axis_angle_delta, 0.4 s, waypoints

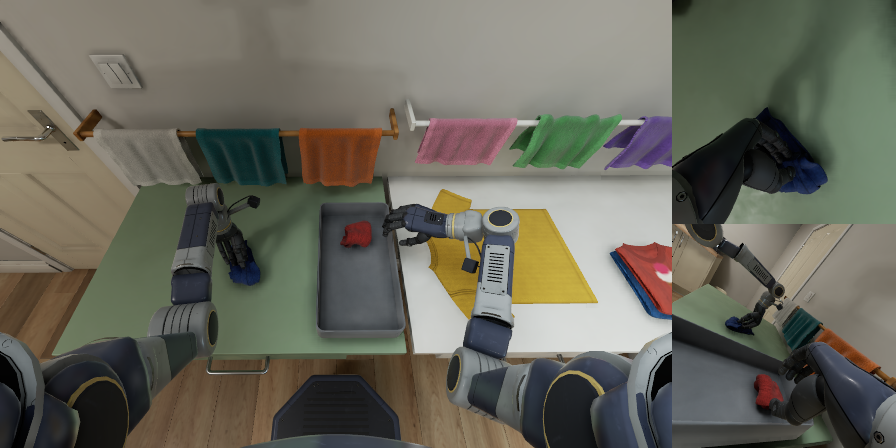R 486 -154 953, 17 44 -88, 33 82 47, 37, tips 15 21 124, 21 73 125, 4 73 125, -13 73 122, -28 76 109. L 472 270 836, -64 -23 -73, -69 -25 68, 11, tips 15 -33 125, 21 -60 125, 4 -60 125, -13 -60 122, -28 -62 110. Base. Head 0 55. Camera 106 0 1558, 57 0 -82, 0 -100 0

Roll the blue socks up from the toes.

right position: 0.0 0.0 0.0; gripper: 3.7; thumb: 0.0 0.0 0.0; index: 0.0 -0.1 0.0; middle: 0.0 0.0 0.0; ring: 0.0 0.0 0.0; little: 0.0 -0.1 0.0
left position: 0.2 0.1 -0.3; rotation: 0.32 -0.95 0.00 11.7; gripper: 1.6; thumb: 0.0 0.2 0.0; index: 0.0 -0.2 0.0; middle: 0.0 -0.3 0.0; ring: 0.0 -0.3 0.0; little: 0.0 -0.3 0.0
base: 0.0 0.0 0.0
